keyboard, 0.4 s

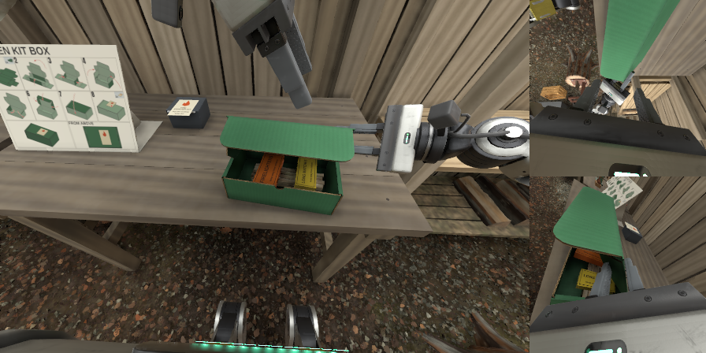R 152 219 297, -86 28 44, 13 -70 70, 25. L 47 88 246, 52 85 11, 13 -20 97, 60. Base. Head 3 48. Camera 1210, 0 75 66, 100 0 0

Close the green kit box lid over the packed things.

R> a1 r2 w4 e1 l1 x18
